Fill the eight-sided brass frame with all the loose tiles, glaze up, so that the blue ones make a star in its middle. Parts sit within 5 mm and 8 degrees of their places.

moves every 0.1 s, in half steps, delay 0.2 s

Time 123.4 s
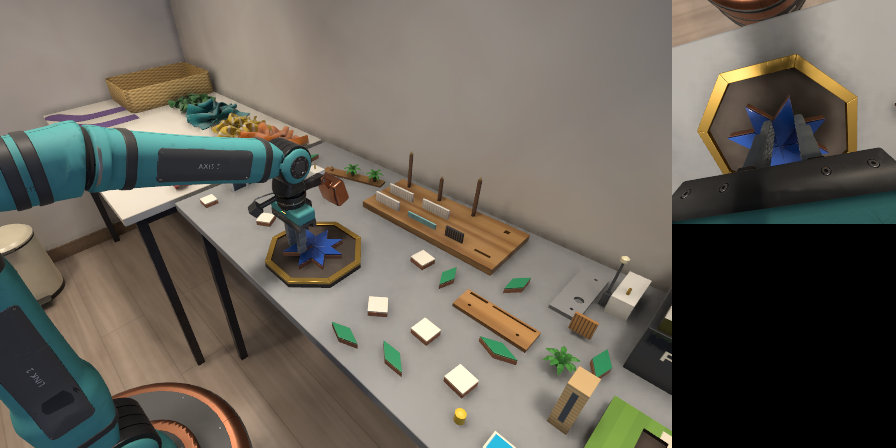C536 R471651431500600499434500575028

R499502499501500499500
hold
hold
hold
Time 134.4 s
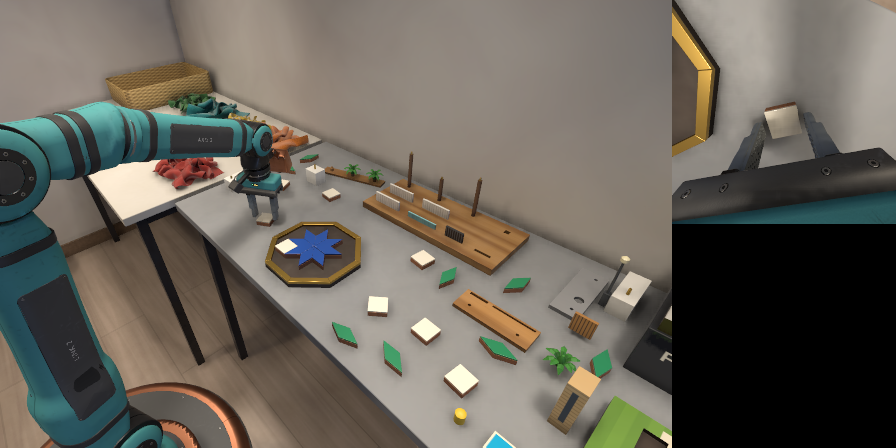C536 R444656471500600500404500529051

R499498498500500500486
hold
hold
hold
R501488496
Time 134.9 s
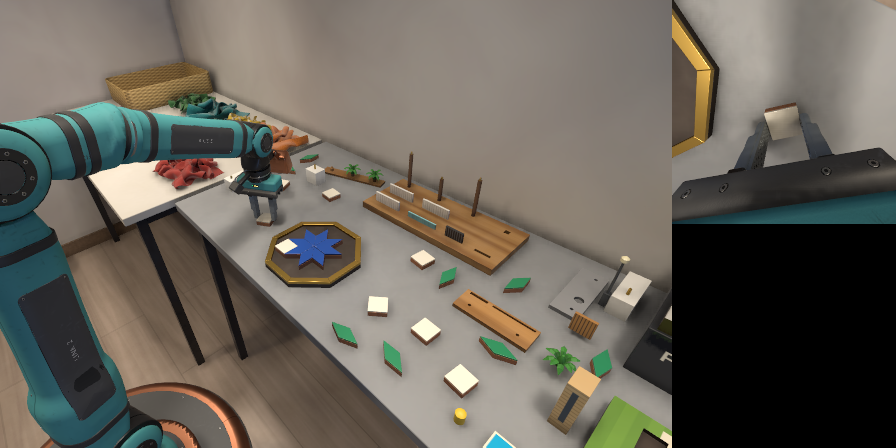C536 R444656471499600500404500529040

R507472489500496500496
R523458474502490499500
R548450450502486499500
R568454431500482500500
R582466417500482498500
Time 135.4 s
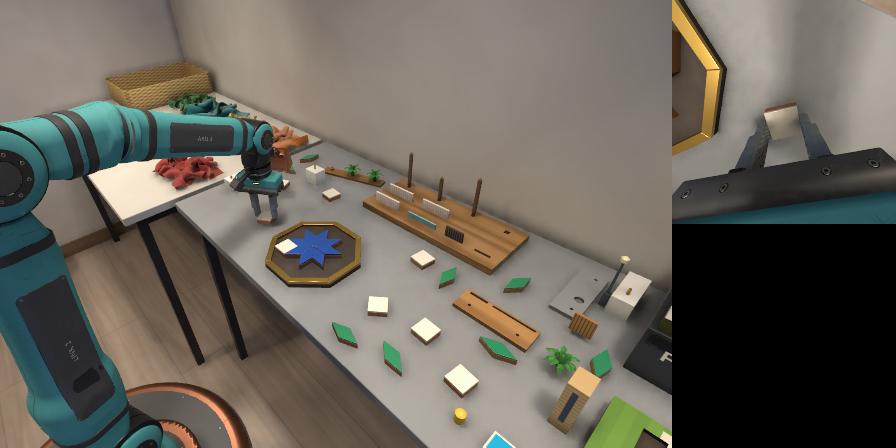C536 R446653470499600500404500527040

R583478415500480498500
R578488419500480498500
R564496433498482498500
R546506451498486498500
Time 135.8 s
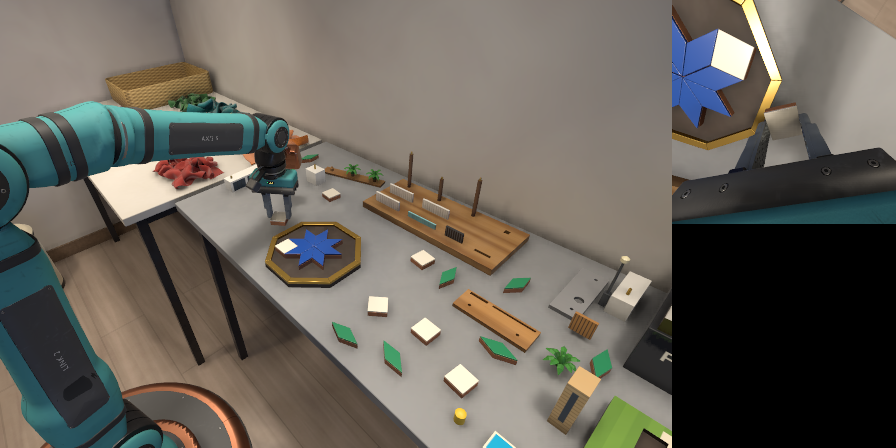C536 R459647458500600501401499516040

R527510471500490500500
R511508487500494500500
hold
hold
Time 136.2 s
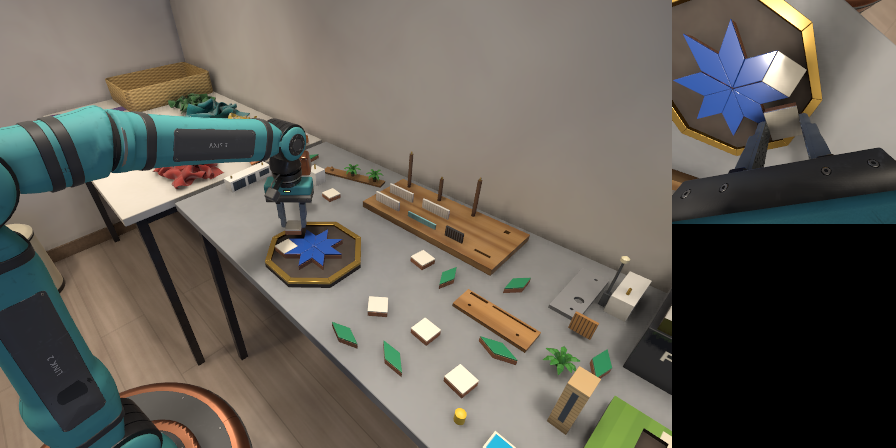C536 R468647448500600500400500507040

hold
hold
R500504498
R500512498
R502514496
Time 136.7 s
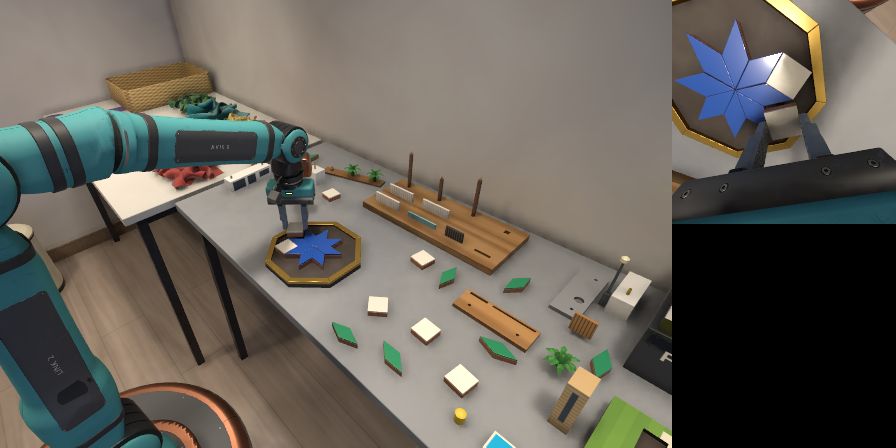C536 R468648448500600500400500506040

R502512494
R502510494
R500510494
R500508496
